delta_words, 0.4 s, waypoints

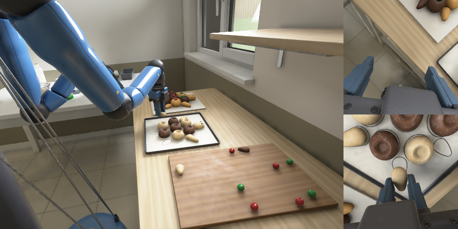R -80 394 863, 1 100 0, -55 1 -83, 26. L -311 286 972, 35 85 39, 74 0 -67, 94. Base. Camera 459, -3 43 90, 100 6 0

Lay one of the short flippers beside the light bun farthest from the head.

R down 43 tipaway 0 close 1 L right 0 B500500500
